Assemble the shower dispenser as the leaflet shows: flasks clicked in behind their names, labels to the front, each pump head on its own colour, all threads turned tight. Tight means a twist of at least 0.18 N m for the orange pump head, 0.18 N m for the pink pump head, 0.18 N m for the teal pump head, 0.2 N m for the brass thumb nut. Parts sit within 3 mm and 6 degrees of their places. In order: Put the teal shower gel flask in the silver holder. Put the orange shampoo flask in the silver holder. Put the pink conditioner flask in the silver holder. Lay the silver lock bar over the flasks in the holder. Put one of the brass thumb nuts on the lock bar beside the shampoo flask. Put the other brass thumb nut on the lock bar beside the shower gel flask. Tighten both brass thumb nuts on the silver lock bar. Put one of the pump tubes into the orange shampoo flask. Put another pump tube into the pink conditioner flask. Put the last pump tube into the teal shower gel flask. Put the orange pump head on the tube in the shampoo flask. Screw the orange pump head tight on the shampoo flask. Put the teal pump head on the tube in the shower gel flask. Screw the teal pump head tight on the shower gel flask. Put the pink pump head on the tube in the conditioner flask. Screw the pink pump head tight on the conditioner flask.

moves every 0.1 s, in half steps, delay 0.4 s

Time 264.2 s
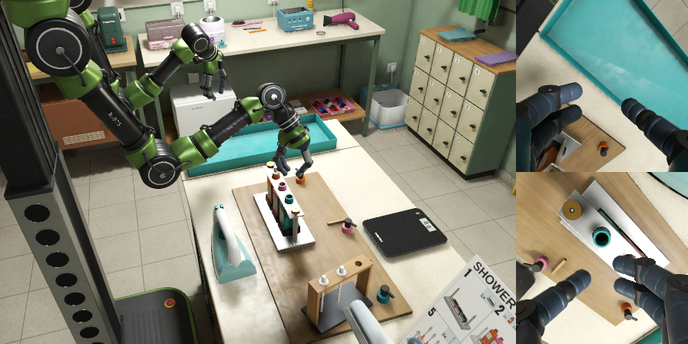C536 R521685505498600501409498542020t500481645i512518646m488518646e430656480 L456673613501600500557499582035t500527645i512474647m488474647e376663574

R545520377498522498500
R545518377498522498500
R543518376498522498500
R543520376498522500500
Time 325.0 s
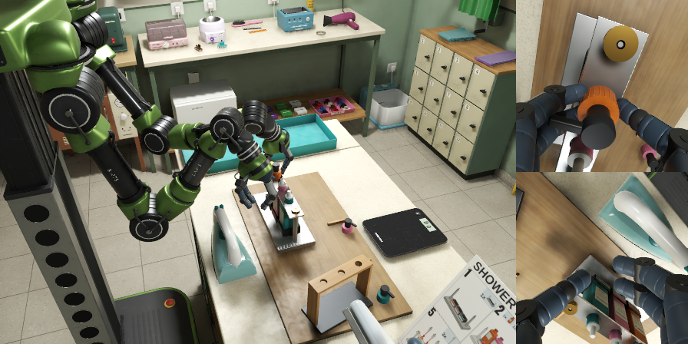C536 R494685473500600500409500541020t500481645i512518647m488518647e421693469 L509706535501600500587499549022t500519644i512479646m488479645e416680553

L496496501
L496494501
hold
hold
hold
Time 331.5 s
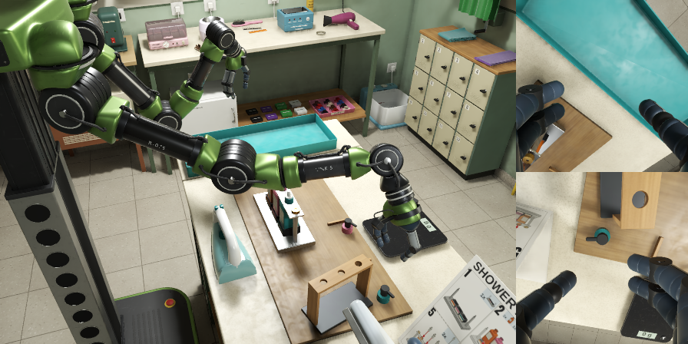C536 R578695440500600500442500582047t500467646i512532647m488532647e481645459 L476672618501600500557499582069t500544646i512457647m488457647e412683586

R496550501e502544500 L498550502e500548500
R498562502e502550500 L498564502e496556499
R498564502e502552500 L498566502e496558499
R496560501e502552500 L498562502e498558500
R496556501e502552500 L496558501e500556500
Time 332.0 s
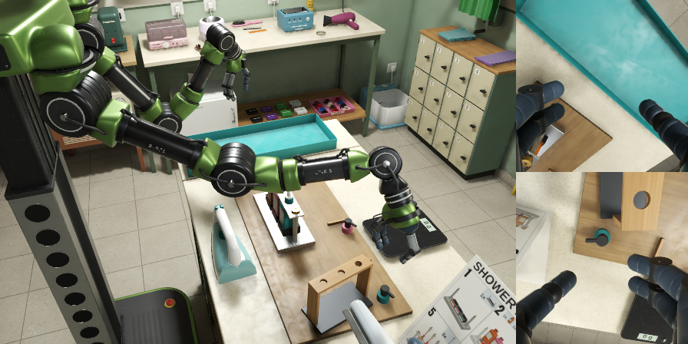C536 R578698440500600500442500582047t500467646i512532647m488532647e481648459 L476675618501600500557499582069t500544646i512457647m488457647e412685586

R496552501e502550500 L496554499e502554500
R496552501e504550501 L496554499e504554501
R498552500e504550501 L498554500e504554501
R498554500e504552501 L498556502e504554501
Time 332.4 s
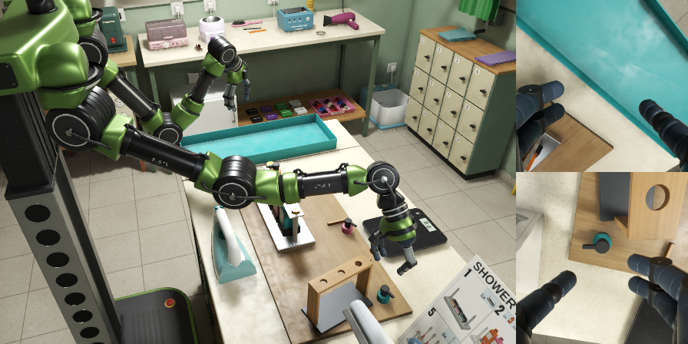C536 R578709440500600500442500582047t500467646i512532647m488532647e481658459 L476686618500600500558499582069t500544646i512457647m488457647e411695586

R498552500e502552500 L498554502e505554503
R496544501e502552500 L498544502e511550505
R496528501e502538500 L498530502e509536504
hold
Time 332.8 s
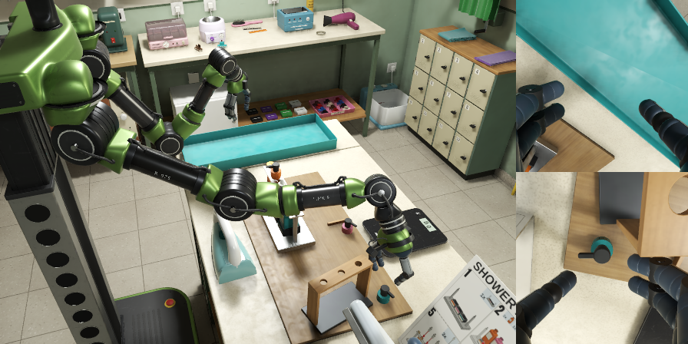C536 R578718440500600500442500582047t500467646i512532647m488532647e481668459 L476696618501600500557499582069t500544646i512457647m488457647e411705586

hold
hold
hold
R498496502 L498498500
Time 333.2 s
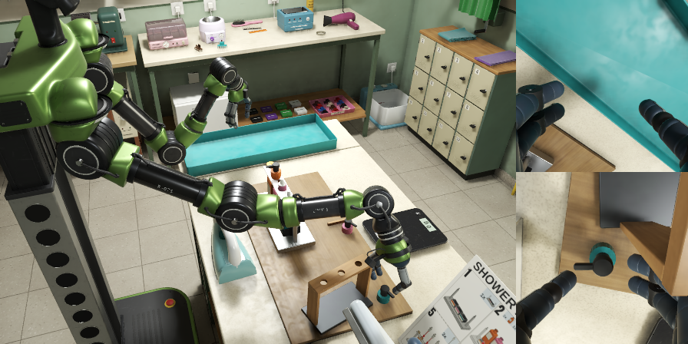C536 R578726440500600500442500582047t500467646i512532647m488532647e481677459 L476704618501600500557499582069t500544646i512457647m488457647e412714586

R498488502e502482500 L498490500e502486500
R498476502e502472500 L498478500e502476500
R496464501e502460500 L498466502e500462500
R496454501e502452500 L496456501e502454500
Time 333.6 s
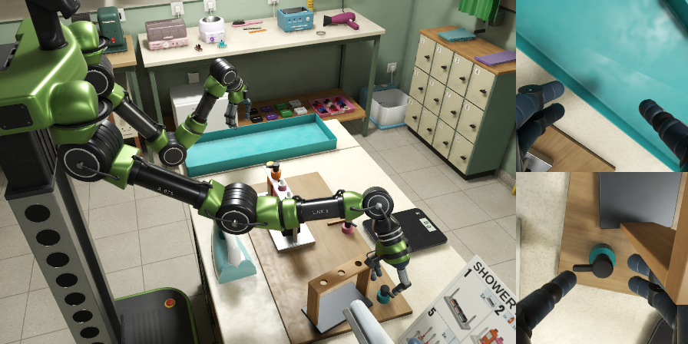C536 R578727440500600500442500582047t500467646i512532647m488532647e481678459 L476704618501600500557499582069t500544646i512457647m488457647e412715586

R496444499e502446500 L496446501e505448503
R496438499e504444501 L496438501e509444504
R498440500e504444501 L498442502e508444502
R498444502e504444501 L498446502e506446501
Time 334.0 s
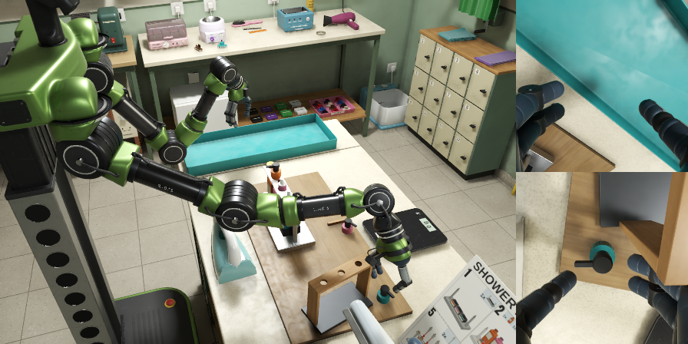C536 R578724440500600500442500582047t500467646i512532647m488532647e481675459 L476701618500600500557499582069t500544646i512457647m488457647e412712586

R496450501e502446500 L498452500e502450500
R496448501e502446500 L498450500e502448500
R496450501e502446500 L498450500e502448500
R496450501e502444500 L498452502e502448500
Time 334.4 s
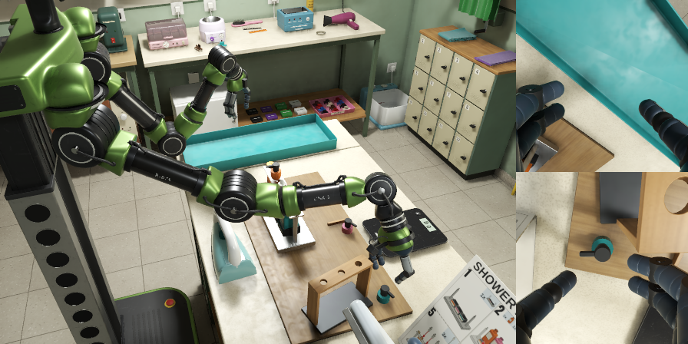C536 R578714440500600500442500582047t500467646i512532647m488532647e481666459 L476692618501600500557499582069t500544646i512457647m488457647e413703586

R496448501e502444500 L498450502e502448500
R496448501e502444500 L498450502e502448500
R498448502e504444501 L498448502e502448500
R498448502e504444501 L498450502e502448500
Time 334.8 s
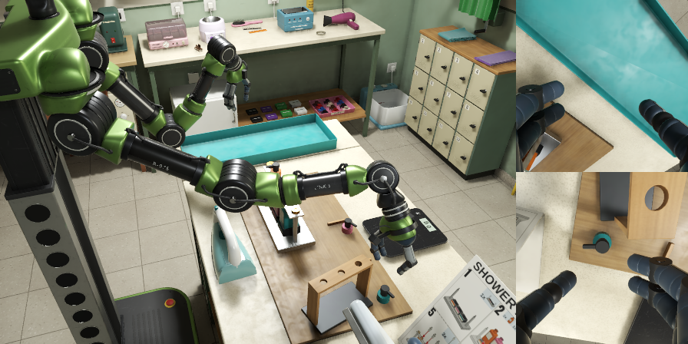C536 R578706440500600500442500582047t500467646i512532647m488532647e481658459 L476683618501600500557499582069t500544646i512457647m488457647e413695586

R498448502e504444501 L496450501e502448500
R496448501e502446500 L496450499e502448500
R496450501e502446500 L496452499e502448500
R496450499e502446500 L498452500e502450500
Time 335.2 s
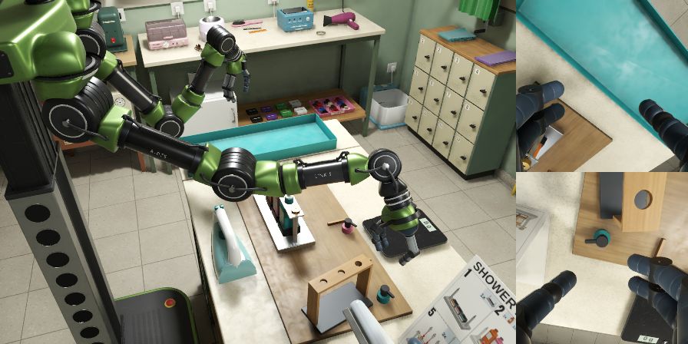C536 R578697440500600500442500582047t500467646i512532647m488532647e481650459 L476675618501600500557499582069t500544646i512457647m488457647e413686586

R496450499e502446500 L498452502e502450500
R496448499e504444501 L498450502e504448501
R496450501e502444500 L498452502e502448500
R496448501e502444500 L496450501e502448500
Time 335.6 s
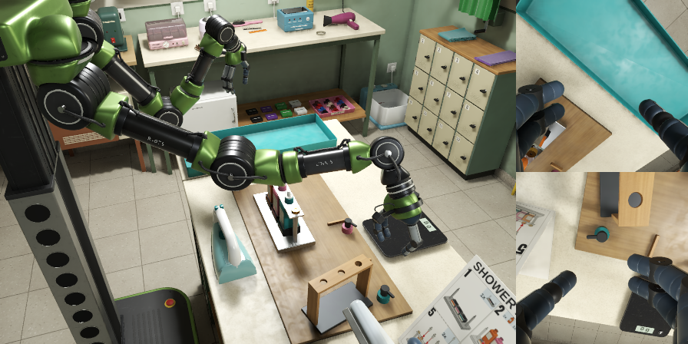C536 R578689440500600500442500582047t500467646i512532647m488532647e481642459 L476667618501600500557499582069t500544646i512457647m488457647e413678586

R496450501e502444500 L496452501e502448500
R496448501e504444501 L496448501e502448500
R496448501e504442501 L498450502e502448500
R498446502e504442501 L498448502e502446500
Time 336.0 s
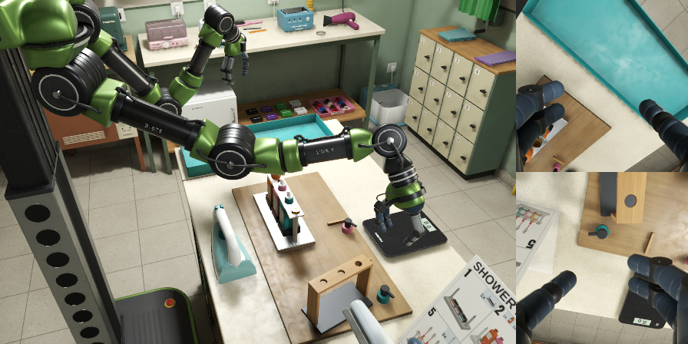C536 R578681440500600500442500582047t500467646i512532647m488532647e481633459 L476659618501600500557499582069t500544646i512457647m488457647e413670586

R498448502e504442501 L498450500e502448500
R496450501e504444501 L498452500e502448500
R496456501e502446500 L496458499e498452500
R496464501e502450500 L496466501e494458499
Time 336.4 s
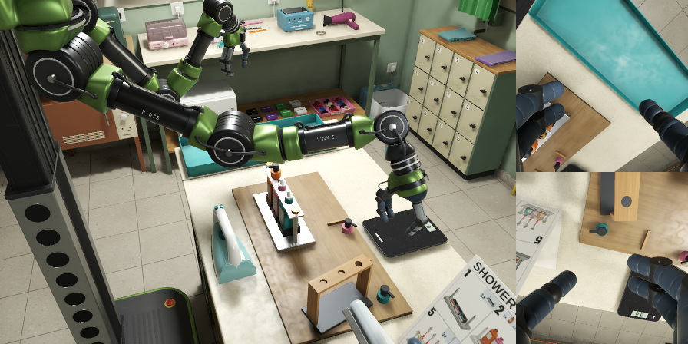C536 R578673440500600500442500582047t500467646i512532647m488532647e481625459 L476650618501600500557499582069t500544646i512457647m488457647e413661586

R496476501e502462500 L496478501e496470499
hold
hold
hold
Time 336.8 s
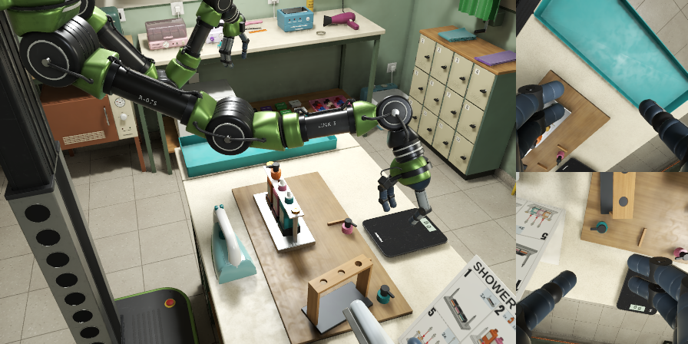C536 R578665440500600500442500582047t500467646i512532647m488532647e481617459 L476642618501600500557499582069t500544646i512457647m488457647e413653586

R498468502500504500500t500498500i500502500m500502500
R495440505500512498500t500489500i500511500m500511500
R493420515500536498500t500489500i500511500
R487420528500560500500
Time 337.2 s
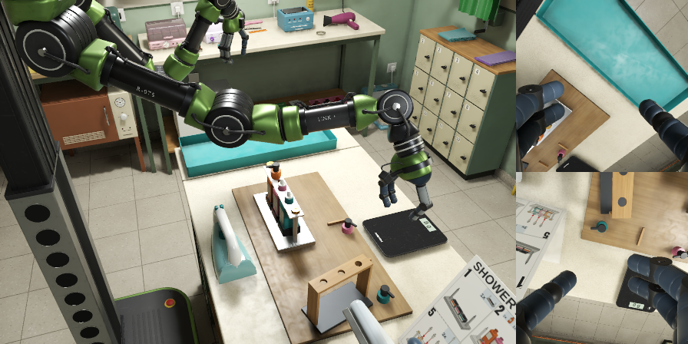C536 R578662440500600500442500582047t500467646i512532647m488532647e481613459 L476640618501600500557499582069t500544646i512457647m488457647e412650586

R486440536500580502500
R485466540498590500500
R485488540499592494500
R483500537502590484500
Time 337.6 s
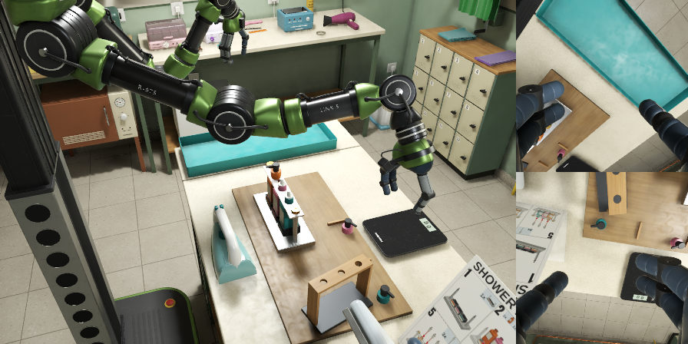C536 R577653441500600501452500588066t500458646i512541647m488541647e482611460 L476640618501600500557499582069t500544646i512457647m488457647e412650586

R483504531505580470500
R482504527507570461500
R480506526513566454500
R479506528518566447500
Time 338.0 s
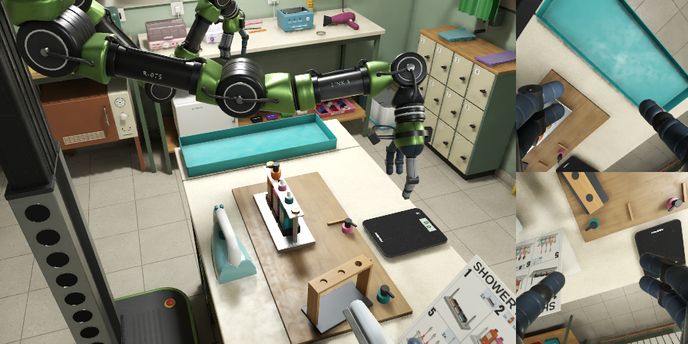C536 R576648448503600500502500600069t500456646i512543647m488543647e487598464 L476640618501600500557499582069t500544646i512457647m488457647e412650586

R479508530525568444500
R481510530532566442500
R483510531540566443500
R483510531545564445500
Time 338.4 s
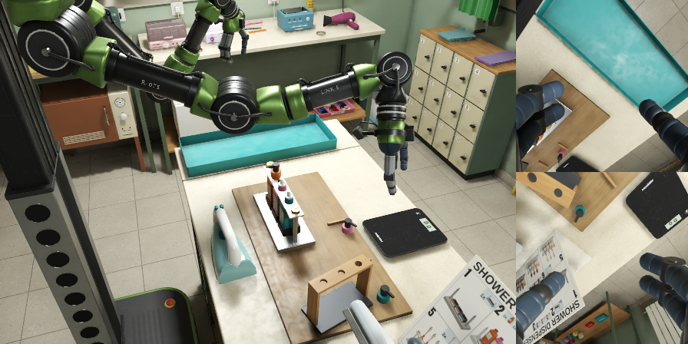C536 R575649452526597500542489590069t500456646i512543647m488543647e483609467 L476640618501600500557499582069t500544646i512457647m488457647e412650586

R485510531553564455500
R484510533561564465500
R486510534567564476500
R486510536571562487500
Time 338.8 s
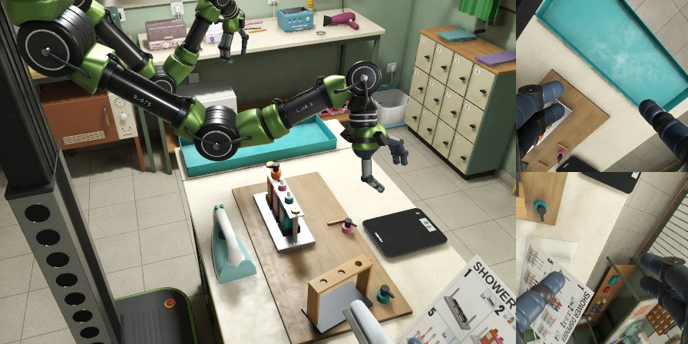C536 R573651458557582500564456563069t500456646i512543647m488543647e472627467 L476640618501600500557499582069t500544646i512457647m488457647e412650586

R488510534572562500500
R489508530572562510500
R492508525567564521500
R494508515562566533500
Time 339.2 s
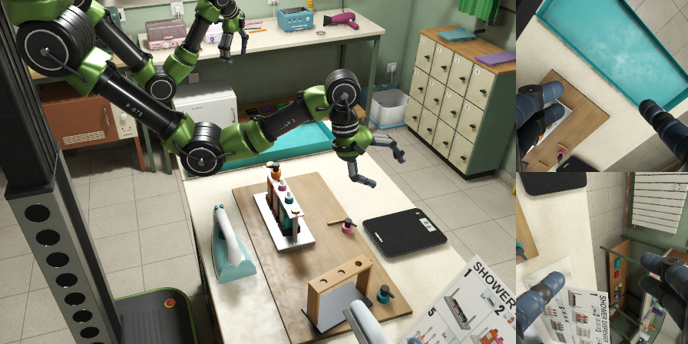C536 R571653464573568501567428517069t500456646i512543647m488543647e464636465 L476640618501600500557499582069t500544646i512457647m488457647e412650586

R498508510554566543500
R499506504548566552500
R502506500538566558500
R502506500533566561500
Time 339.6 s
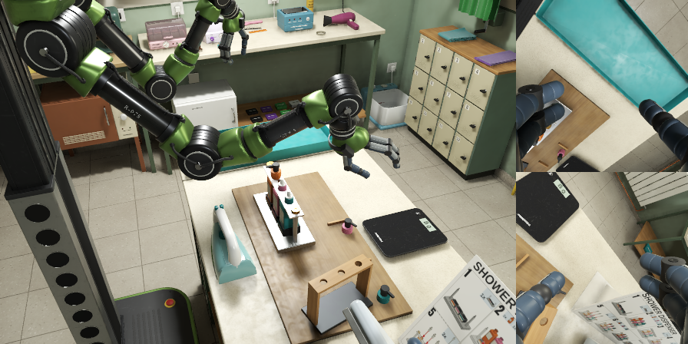C536 R570654469569572502567436463069t500456646i512543647m488543647e463637463 L476640618501600500557499582069t500544646i512457647m488457647e412650586

R502506500525568559500
R500506500519572560500
R500506502514576556500
R498508502509580549500
